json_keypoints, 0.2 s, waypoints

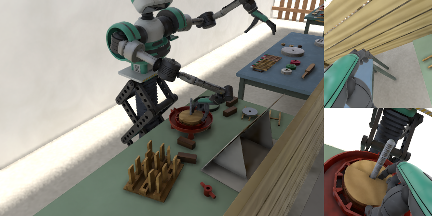R 388 -41 847, -20 -26 -95, -97 17 15, 39, tips 17 12 124, 15 89 125, 6 45 63, -10 43 56, -22 42 51. L 484 457 1193, -1 0 -100, -94 -34 1, 96, tips 15 32 111, 21 -125 111, 4 -125 113, -12 -126 108, -30 -122 88. Base. Camera 1064 -1177 1695, -54 66 -52, 78 62 -3
{"right": {"points": [411.7, -10.5, 960.7, 417.1, -46.6, 842.6, 359.5, -36.3, 851.7], "thumb": [16.7, 12.5, 123.9], "index": [15.3, 88.8, 125.3], "middle": [6.1, 44.6, 63.1], "ring": [-10.1, 42.5, 55.7], "little": [-22.1, 42.0, 50.7]}, "left": {"points": [485.0, 457.8, 1312.6, 429.7, 437.5, 1193.1, 538.7, 477.2, 1192.2], "thumb": [15.0, 32.0, 111.3], "index": [21.0, -125.0, 111.2], "middle": [3.7, -125.4, 112.5], "ring": [-12.4, -125.9, 108.5], "little": [-29.8, -121.7, 87.6]}, "base": [0.0, 0.0, 0.000]}

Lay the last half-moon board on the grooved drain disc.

{"right": {"points": [412.1, -12.2, 957.4, 421.9, -49.4, 838.4, 353.3, -37.0, 849.8], "thumb": [15.7, 1.5, 123.9], "index": [15.2, 94.4, 125.3], "middle": [6.1, 44.1, 67.1], "ring": [-10.1, 40.5, 58.2], "little": [-22.1, 41.0, 51.7]}, "left": {"points": [485.5, 457.6, 1312.6, 430.2, 437.4, 1193.1, 539.2, 477.0, 1192.1], "thumb": [15.1, 31.9, 111.5], "index": [20.9, -124.7, 111.7], "middle": [3.8, -125.2, 111.8], "ring": [-12.5, -126.5, 108.6], "little": [-29.8, -121.8, 87.6]}, "base": [0.0, 0.1, 0.000]}
